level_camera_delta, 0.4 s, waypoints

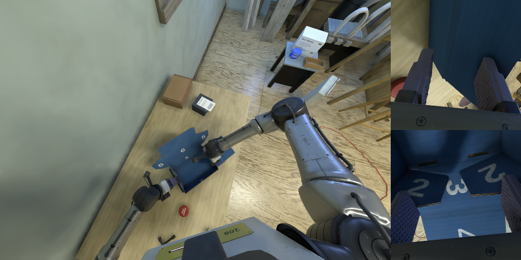R 88 781 140, -1 100 1, -56 -1 83, 93. L -128 741 -16, 44 85 29, 70 -53 47, 49. Base. Camera 875, 0 93 36, 100 0 0

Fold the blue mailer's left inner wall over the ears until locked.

R498510498499500499470 L514505508500500500507 B500500500
